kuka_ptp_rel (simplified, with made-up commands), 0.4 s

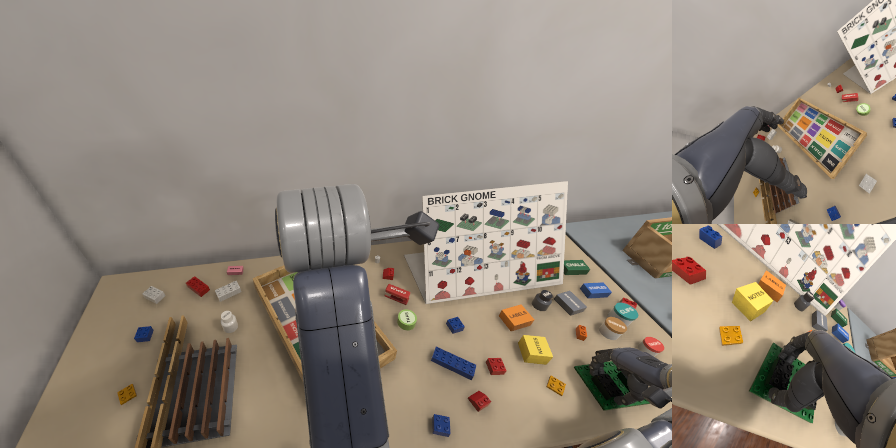R joints 67 41 14 39 27 -73 -84, 336 -656 25, -1 1 -100, 100 -3 -1, 46, tips 15 15 124, 23 75 125, 7 76 125, -10 43 56, -22 42 51. L joints -82 65 46 103 -66 -98 -1, 426 -50 381, 0 0 -100, -100 0 0, 96, tips 15 12 123, 21 -106 124, 4 -106 125, -13 -107 122, -28 -104 102. Torso joints 650. Base. Camera 117 -17 761, 75 -12 -65, -15 -99 0

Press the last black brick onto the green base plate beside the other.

R: PTP_REL {A1 -0.43, A2 -0.50, A3 -0.11, A4 4.24, A5 -0.20, A6 -3.05, A7 2.15}
R: GRIP(61.4)
R: SET_thumb({thumb_x 0.2, thumb_y -6.7, thumb_z -0.1})
R: SET_index({index_x 0.1, index_y 8.7, index_z 0.0})
R: SET_middle({middle_x 0.1, middle_y 8.3, middle_z 0.0})
R: SET_ring({ring_x 0.1, ring_y -1.8, ring_z 5.3})
R: SET_little({little_x 0.1, little_y -2.1, little_z 3.7})
L: PTP_REL {A1 -0.01, A2 -0.08, A3 0.06, A4 0.10, A5 0.07, A6 0.03, A7 -0.04}
